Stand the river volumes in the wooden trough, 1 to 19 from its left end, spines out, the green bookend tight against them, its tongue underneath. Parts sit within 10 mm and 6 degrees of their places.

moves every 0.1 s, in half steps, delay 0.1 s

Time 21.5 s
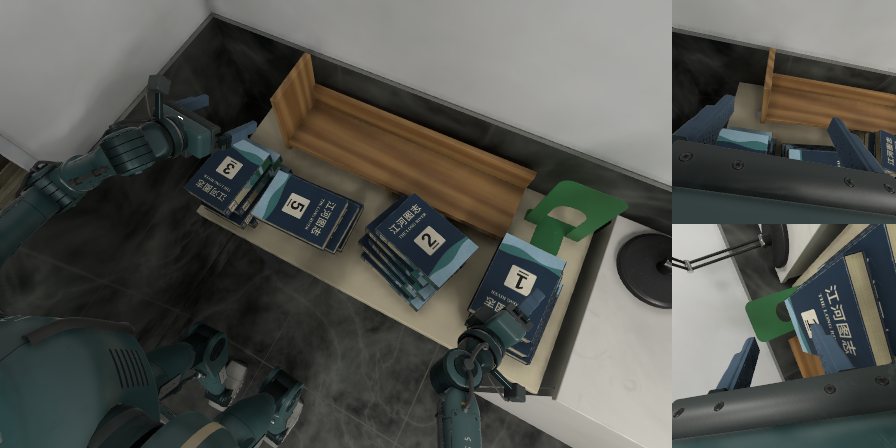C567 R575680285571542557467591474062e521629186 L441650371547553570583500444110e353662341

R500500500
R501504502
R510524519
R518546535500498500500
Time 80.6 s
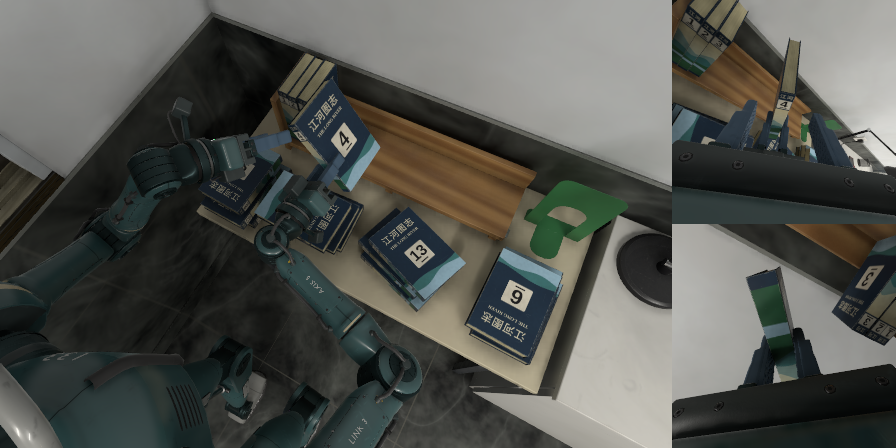C567 R490668356551504586432563537022e512669254 L467644352571545555568437462062e377676320

R500498500502500499500 L531520516
L546528524498502500500e523506491
L545528526e525506492
L541526527
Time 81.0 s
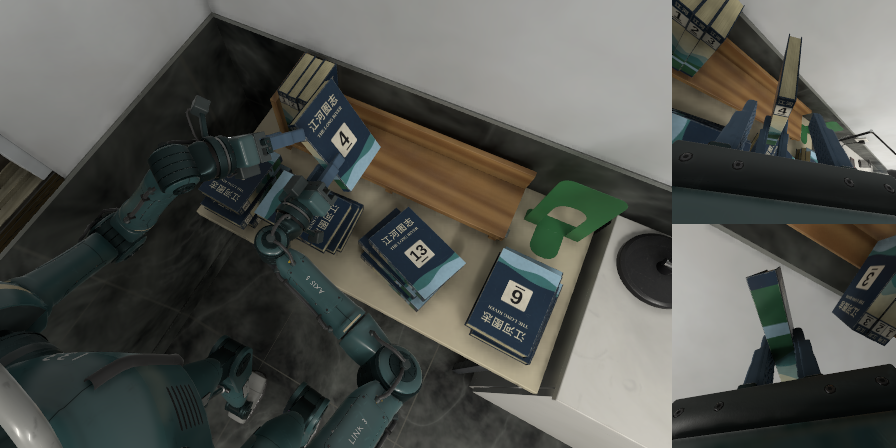C567 R490668356551504586432563538022e512670254 L474649356571545554568437462062e381676319

L538524528
L528518521
L514508510
hold
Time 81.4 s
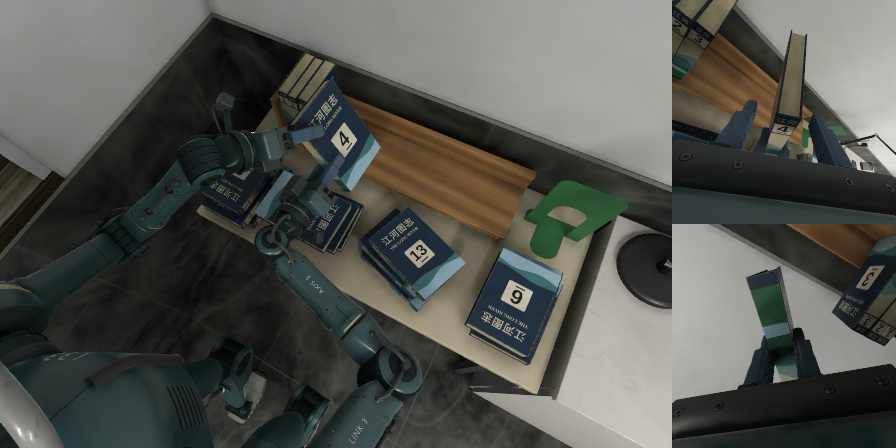C567 R490668356551504586432563537022e512670254 L480653360571545554568437462062e384676319

hold
L498500500500500500460
L498500500500500500460
L498500500500500500460
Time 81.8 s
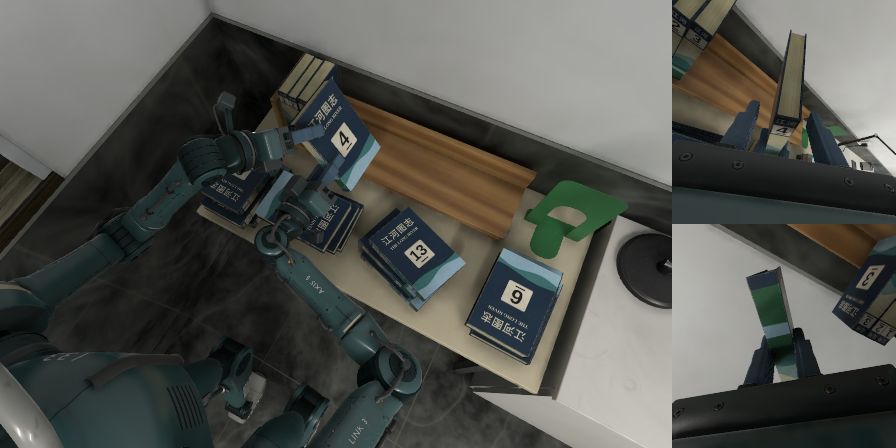C567 R490668356551504586432563538022e512670254 L480653360572545554568437462046e384676319

L500500500500500500460
L500500500500500500462
hold
hold
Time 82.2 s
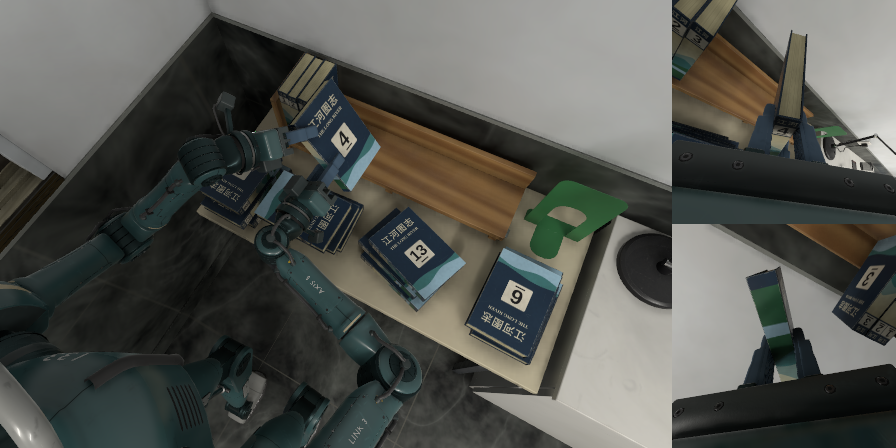C567 R490668356551504586432563537022e512670254 L480653360572545554568437462022e384676319

hold
hold
hold
R500500500500500500512
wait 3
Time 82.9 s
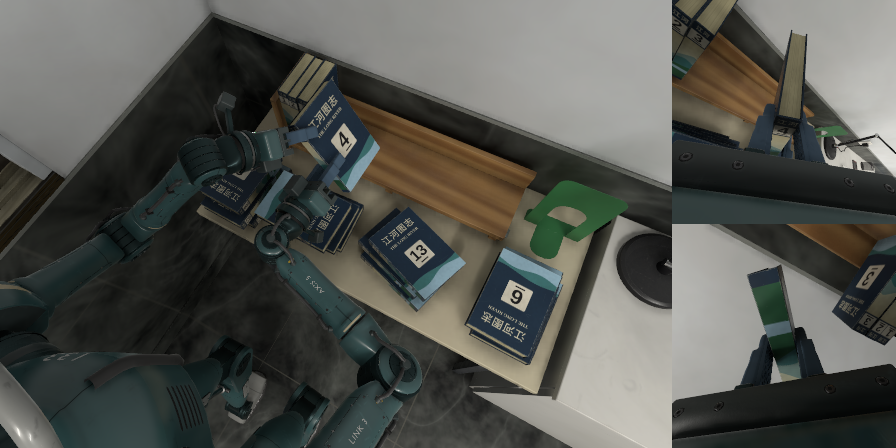C567 R490667356551504586432563537030e512670254 L480654360571546553568437463021e384676319

R493500486500500500528
R480500464
R470498449
R465498444e502514484
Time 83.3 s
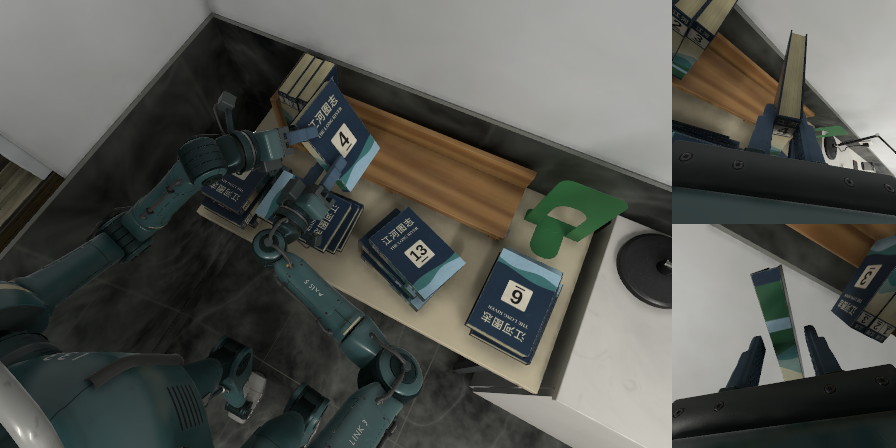C567 R488667352551504586432563537056e512672251 L480653360571546553568437463021e384676319

R475504450492496492500 L500498515508500508500
R494512466479490478500 L502498540520500528500
R510518476467484467500 L503500563531498541500
R514520479462482464500 L501500568534498546500
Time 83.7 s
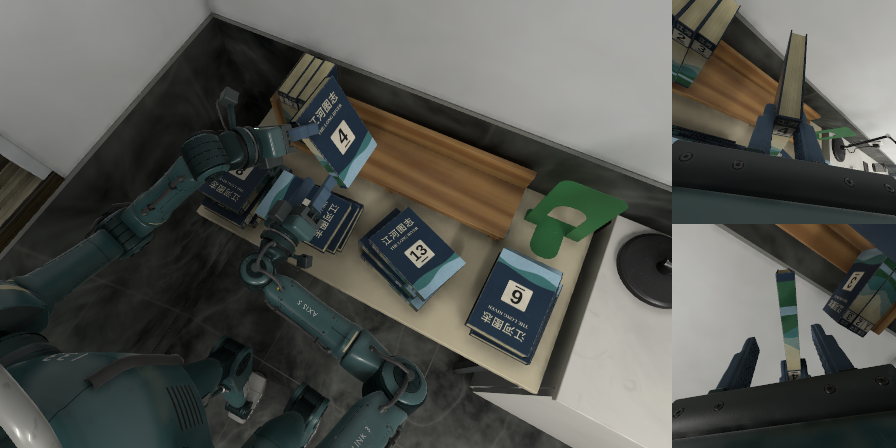C567 R484668343548506587435570531062e515672248 L480653364567549556574446459021e385672322

R514520479461482465500e545464485 L498502565532500545500
R512520478461482465500e543460486 L496506563529500542500
R514522477464482464500e538460487 L498522555525500533500
R514522477464482464500 L498538547519500523500
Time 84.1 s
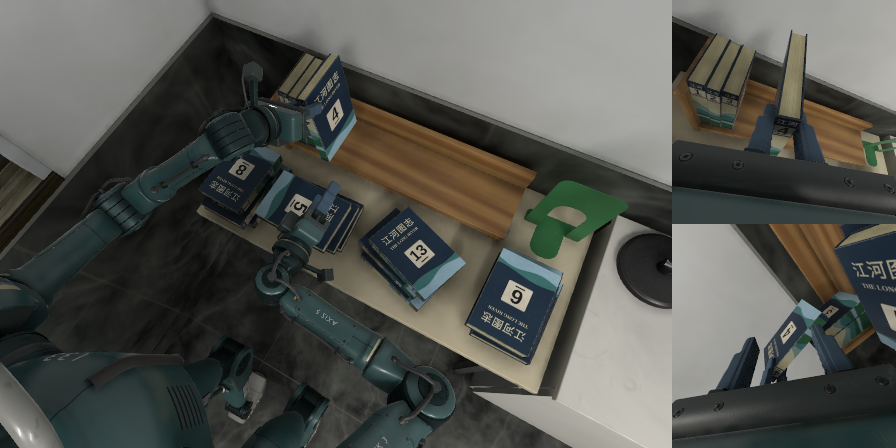C567 R487673338539521590457590498062e527663244 L480655380547554570586487451021e389660329

R514522477461482465500 L495558536513500516500
R512520476461482465500 L491572529508500508500e489526487
R511516480470486472500 L490584522
R507508489 L491588520
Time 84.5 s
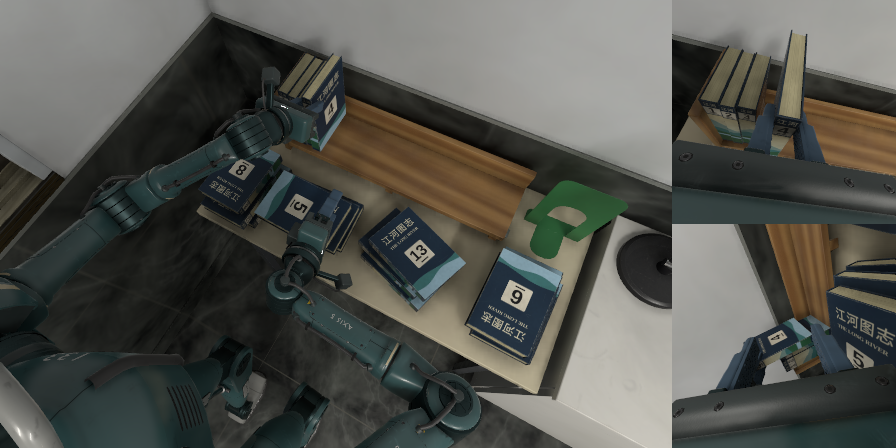C567 R489677334535534588480594472062e531657242 L480666387542553574587500451021e388662328

L492570515
R500500500500500500500 L497536505
hold
hold
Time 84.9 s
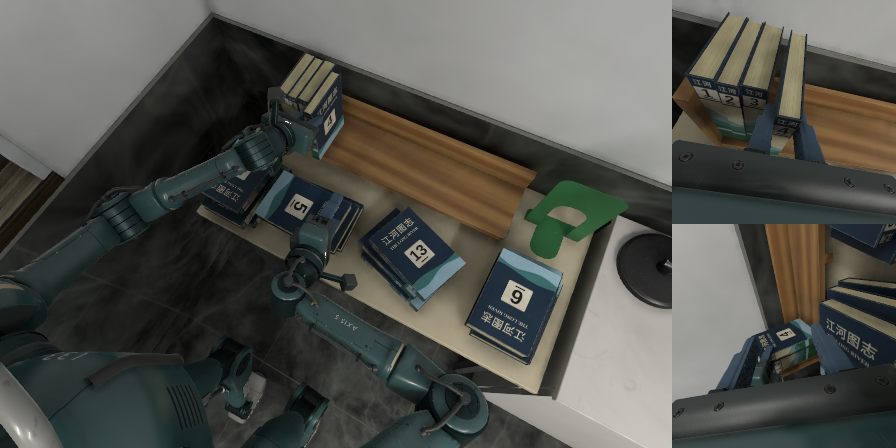C567 R490678333534537586487593466062e532655242 L478680390542553574587500451021e386667325

hold
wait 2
L500494498
hold
L500494500
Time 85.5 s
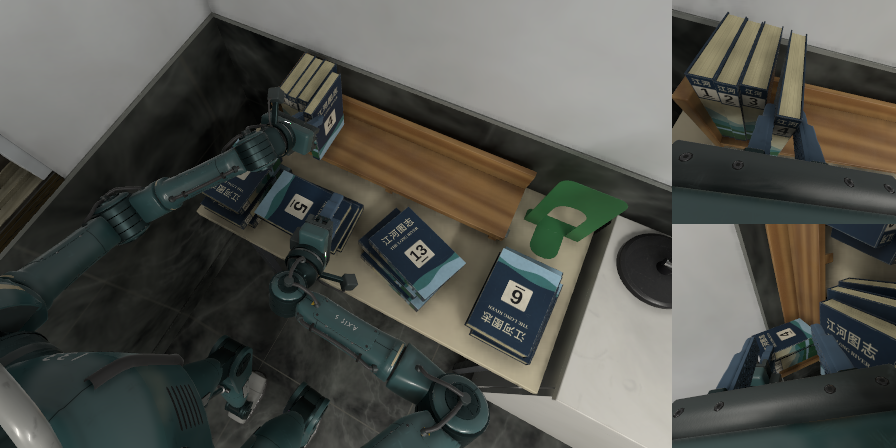C567 R490678333534537586487593466062e532655242 L478679390542553574587500451021e386667326

hold
hold
L493506502502500500500
L486516505503500503500
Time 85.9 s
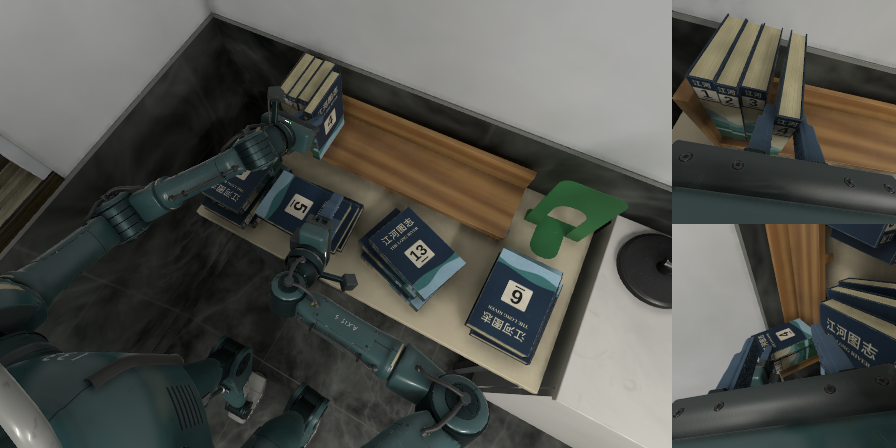C567 R490678333534537586487593466062e532655242 L478679390542553574587500451021e386667326

L483522508
L485520509504500501500
L491516504500498498500
L494514500500498498500
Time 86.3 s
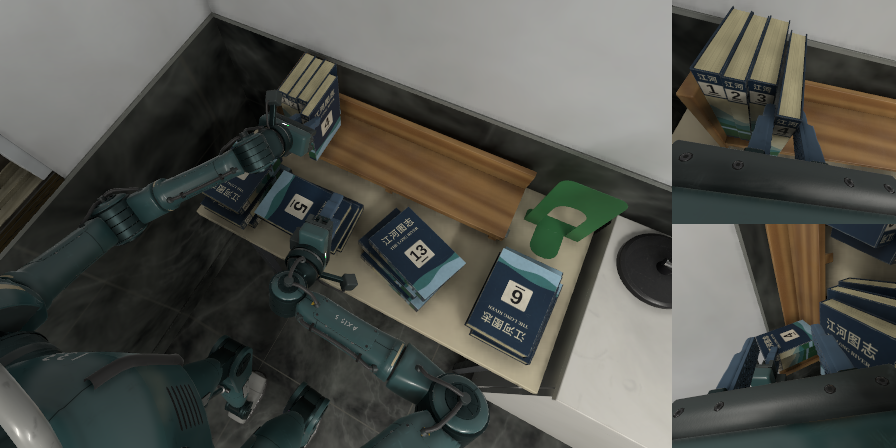C567 R490678333534537586487593466062e533655242 L476683391542553574587501450021e384668325

L498508501
hold
hold
L498506501500498500512
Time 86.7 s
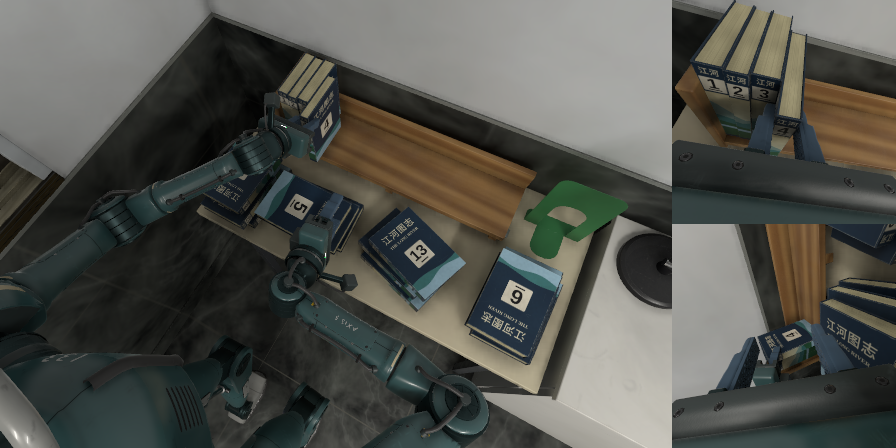C567 R490678332534537587487593466062e532655242 L476684391542552574587500450021e383669325

hold
hold
hold
L498500493
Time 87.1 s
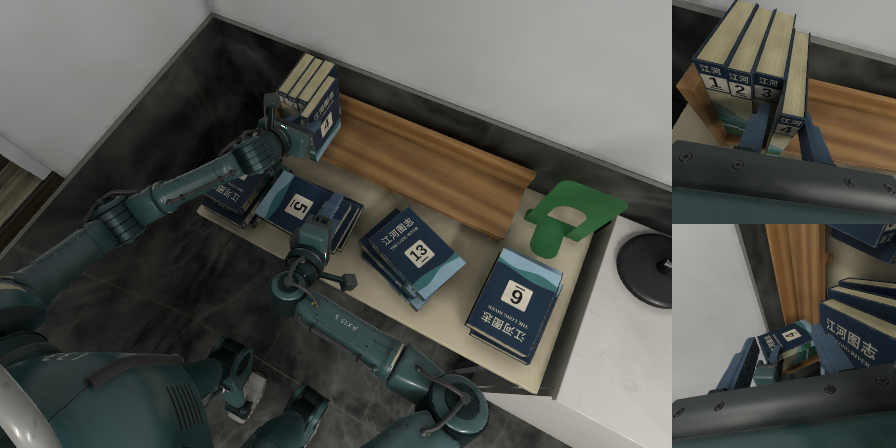C567 R490678333534537586487593466062e532655242 L475685391542552574587499451033e383669325

L483496463
L470494432
L489502437
L519512468
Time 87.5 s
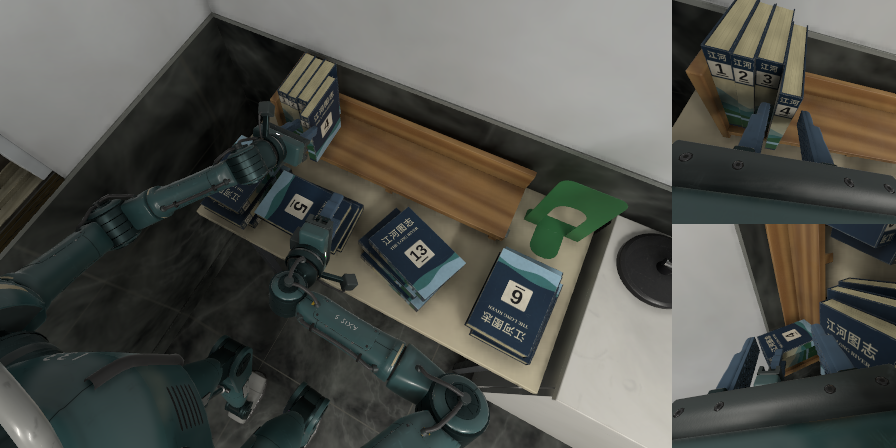C567 R490678333534537587487593466062e532655242 L471684382542552574587499451033e378672323

L538512514
L537506549
L528500552
L520500536
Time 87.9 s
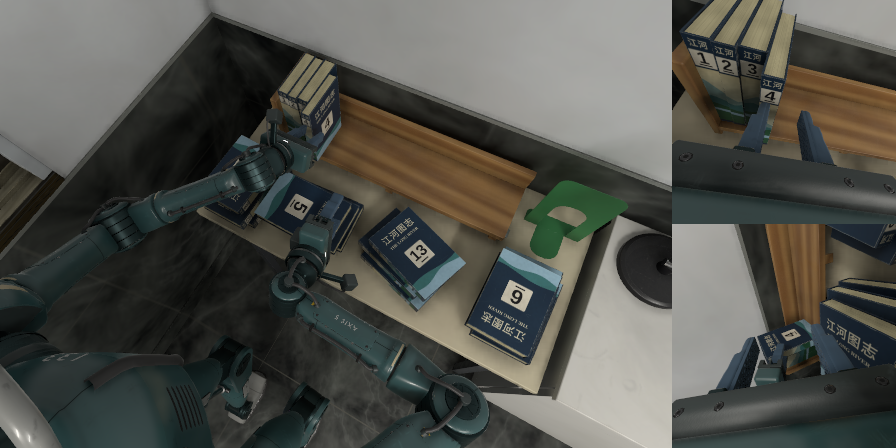C567 R490678333534537586487593466062e532655242 L478686386542552574587500451033e386670324

L510498517
hold
hold
hold
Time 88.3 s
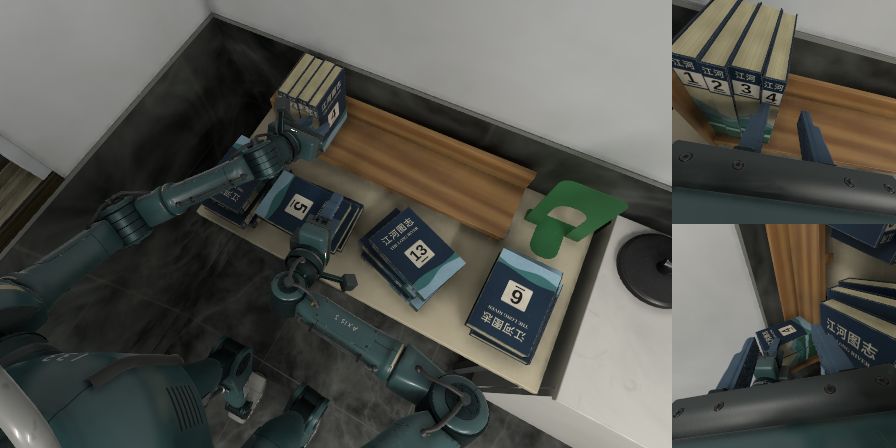C567 R490678333534537586487593466062e532655242 L480686390542552574587500451033e387668324

hold
hold
L500504500
hold
L500504502
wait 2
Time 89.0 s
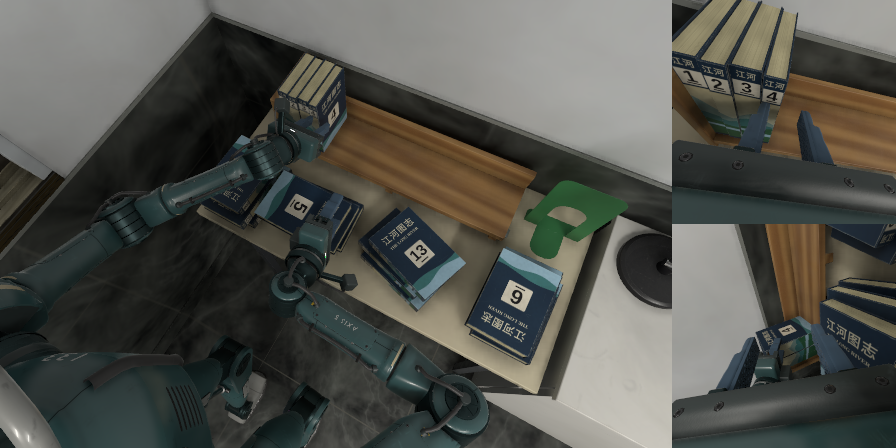C567 R490678333534537586487593466062e532655242 L480686390542552574587499451033e387669324

L500500500
L492490483e491510496
L479476453
R481502503498498501500 L464462437
R448504512498494501500 L459456442
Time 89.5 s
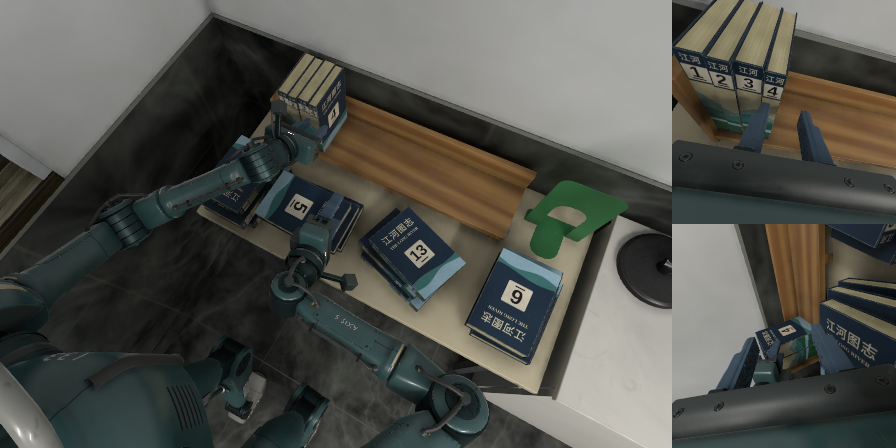C567 R490678333534537586487593466062e532655243 L477683384542552574587499451033e382671323

R423508518496492501500 L454452463
R415510520496492501500e453512554 L449450483
R415510518493492502500e451508554 L443444504
R415508518495492503500e448510549 L439440522
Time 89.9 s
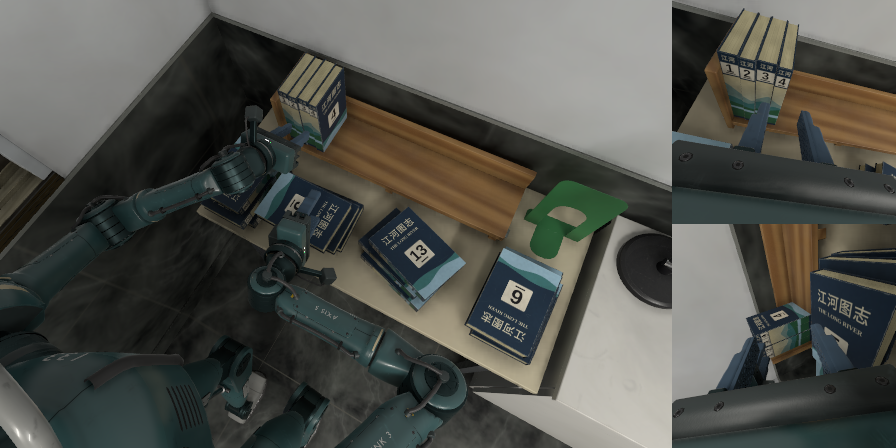C567 R477680336530539587488592463062e525658250 L469674377542552574587499451033e376671324

R434506514495492503500 L450452525
R465504508498496501500 L474476514
hold
hold
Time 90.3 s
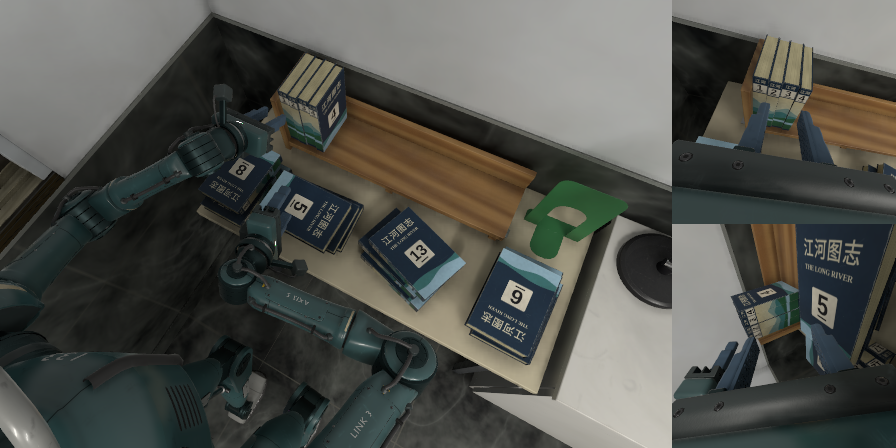C567 R464681338525543587488590459062e517659258 L459665380542552574587500451033e368667327

hold
R520528519500502500500
R537554534500506498500
R530556526
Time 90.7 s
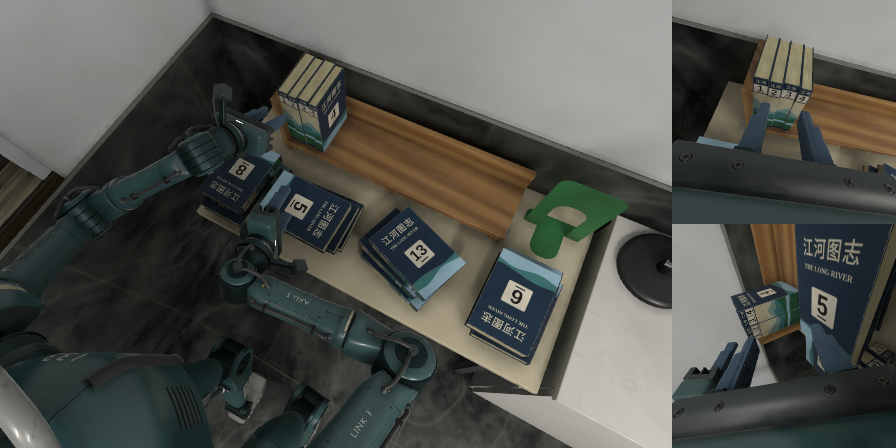C567 R465683340526542587488591459062e517660257 L459665380542552574587500451033e368667327

R510538511
R502520500
R500508500
hold
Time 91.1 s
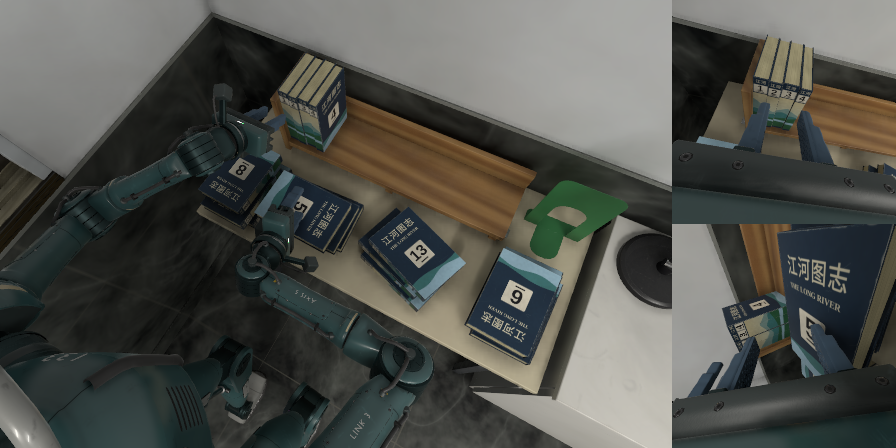C567 R469691343528542587488591460061e517663256 L459665380542552574587500451033e368667327

hold
R487506476
R476504457e499508496
R476488463
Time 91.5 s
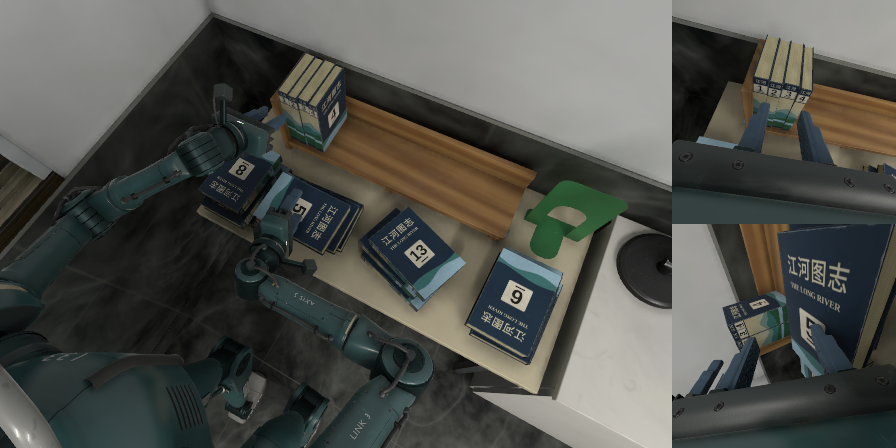C567 R467691340528542587488591460061e516663255 L459665381542552574587500451033e368667327

R488474481
R492472467
R487486439500502500500
R483496421
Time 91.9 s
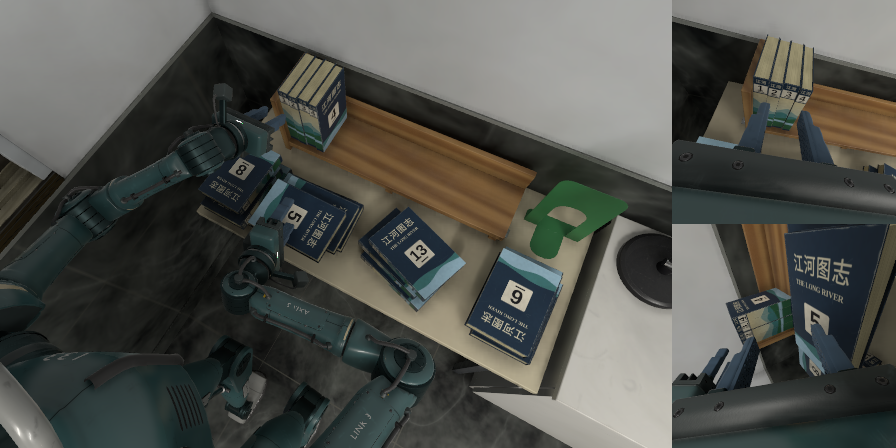C567 R464687331528542586487591460062e517664254 L459665381542552574587500451033e368667327

R482496425500502500500e499514487
R487498453 L500500500
R496500484
hold
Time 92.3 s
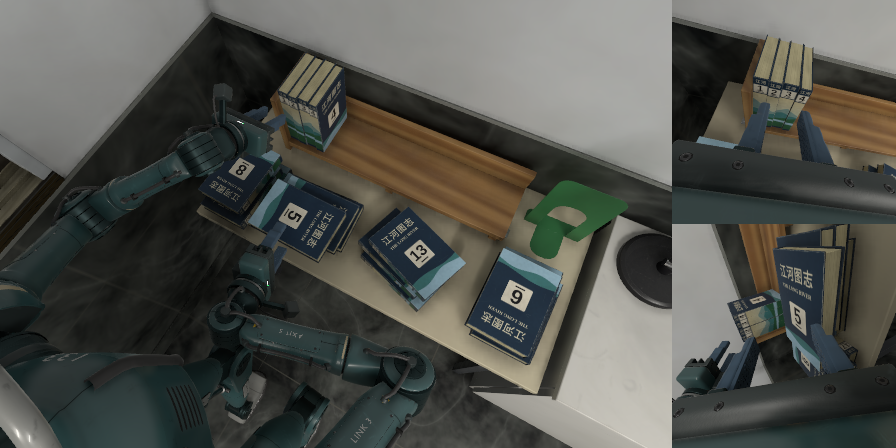C567 R461686321529542586487591460062e517666252 L459665380542552574587500451033e368667327

R500500500
R500502498502500500500
R499518498511500497500
R499538496522500493500
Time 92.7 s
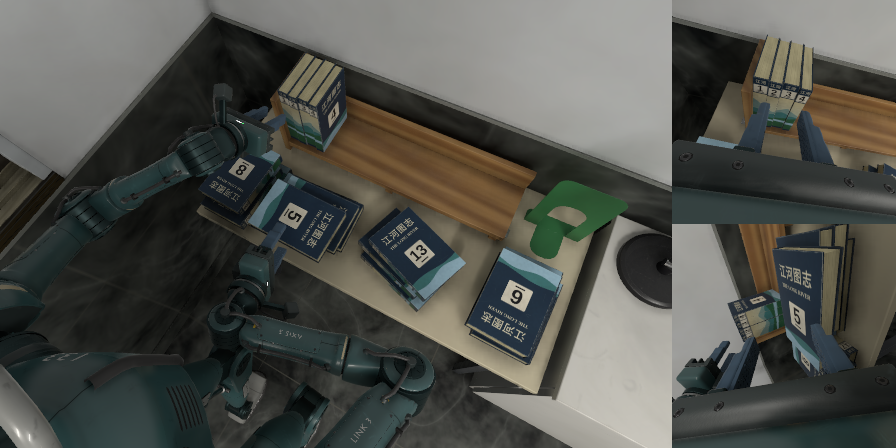C567 R461688321529539587487592463062e517667251 L459665380542552574587500451033e368667327

R500546494529500491500
R500546492529500491500
R498546491529500491500
R497544495527498490500
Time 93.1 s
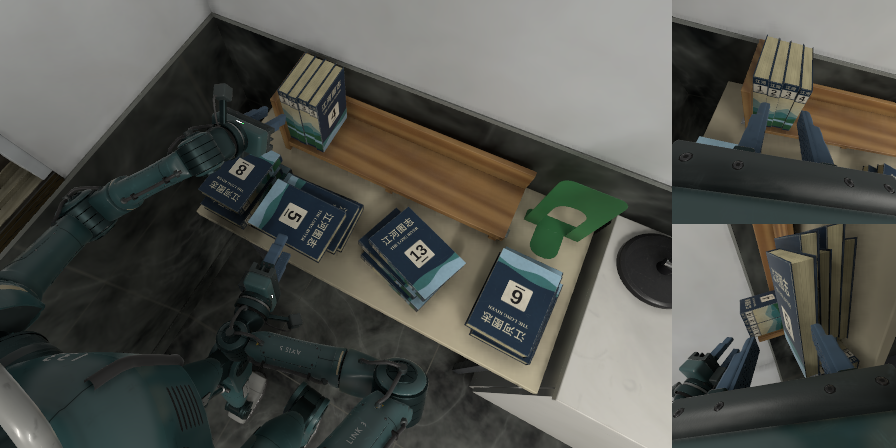C567 R461697319531519593494598482062e515673247 L459665380542552574587500451033e369667327

R504528516518498494500e489506501
R513512538e497490514
R517502554e499484518
R518502552e500488516
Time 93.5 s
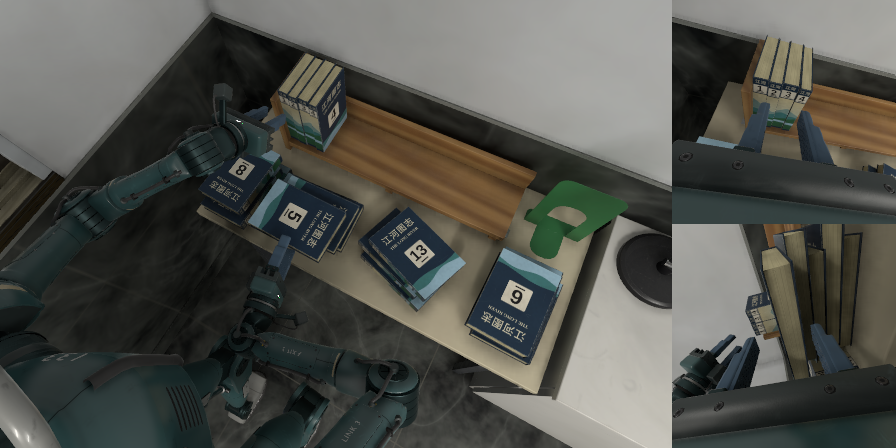C567 R463701324531510595496599491062e513674248 L459665380542552574587500451033e368667327

R513500532
R505500512
hold
R500500500500500500460
